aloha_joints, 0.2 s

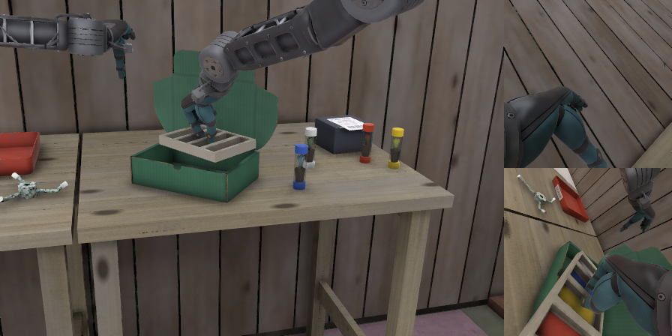R joints -19 64 -59 136 -17 -34 8, 175 -128 123, 34 -7 -94, 23 97 2, 0, tips 15 36 124, 16 57 126, 7 45 63, -10 43 55. L joints -42 26 -39 133 -92 -70 92, 295 195 253, 64 29 -71, -65 -29 -70, 96, tips 15 12 123, 21 -106 124, 4 -106 125, -13 -107 122. Torso joints 561. Base. Camera -749 -751 458, 82 46 -34, 49 -87 3
[-0.732, 0.457, -0.680, 2.319, -1.612, -1.218, 1.600, 1.00, 0.015, 0.012, 0.123, 0.021, -0.106, 0.124, 0.004, -0.106, 0.125, -0.013, -0.107, 0.122, -0.323, 1.116, -1.037, 2.372, -0.293, -0.586, 0.133, 0.00, 0.015, 0.036, 0.124, 0.016, 0.057, 0.126, 0.007, 0.045, 0.063, -0.010, 0.043, 0.055, 0.561, 0.000, 0.000, 0.000]

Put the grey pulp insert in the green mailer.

[-0.731, 0.458, -0.680, 2.319, -1.611, -1.217, 1.601, 1.00, 0.015, 0.012, 0.123, 0.021, -0.106, 0.124, 0.004, -0.106, 0.125, -0.013, -0.107, 0.122, -0.089, 1.056, -1.189, 2.331, -0.016, -0.594, -0.150, 0.00, 0.017, 0.054, 0.118, 0.019, 0.038, 0.119, 0.006, 0.045, 0.063, -0.010, 0.043, 0.056, 0.561, 0.000, 0.000, 0.000]
